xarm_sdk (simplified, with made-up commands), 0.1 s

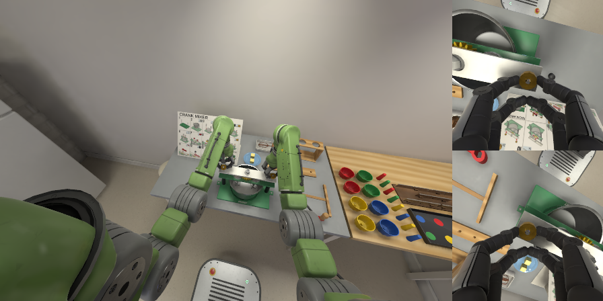R 562 -114 184, 0 -1 -100, -49 87 0, 23, tips 18 -19 146, 18 20 146, -18 6 141, -18 -6 141. L 562 131 185, 0 0 -100, -20 98 0, 23, tips 19 20 146, 18 -19 146, -18 -7 142, -18 5 142. Base. Camera 111 17 823, 64 14 -75, 22 -98 0
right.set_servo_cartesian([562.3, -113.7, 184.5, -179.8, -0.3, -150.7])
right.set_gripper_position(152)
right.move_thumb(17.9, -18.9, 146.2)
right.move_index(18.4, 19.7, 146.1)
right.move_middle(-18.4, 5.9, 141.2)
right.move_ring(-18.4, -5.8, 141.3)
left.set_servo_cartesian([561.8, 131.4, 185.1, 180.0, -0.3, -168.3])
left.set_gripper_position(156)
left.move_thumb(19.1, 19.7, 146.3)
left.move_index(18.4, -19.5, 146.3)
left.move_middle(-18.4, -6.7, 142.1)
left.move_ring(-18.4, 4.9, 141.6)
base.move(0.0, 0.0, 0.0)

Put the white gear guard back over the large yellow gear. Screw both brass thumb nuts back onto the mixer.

right.set_servo_cartesian([564.3, -121.5, 184.6, -179.8, -0.3, -177.8])
right.set_gripper_position(54)
right.move_thumb(18.1, -2.5, 139.8)
right.move_index(18.4, -3.5, 136.8)
right.move_middle(-18.4, -1.6, 137.8)
right.move_ring(-18.4, 1.7, 137.9)
left.set_servo_cartesian([561.3, 123.2, 185.4, 180.2, 0.1, -195.3])
left.set_gripper_position(56)
left.move_thumb(18.8, 3.2, 140.0)
left.move_index(18.4, 3.5, 137.1)
left.move_middle(-18.4, 1.9, 138.2)
left.move_ring(-18.4, -3.4, 137.7)
base.move(-0.1, 0.0, 0.0)
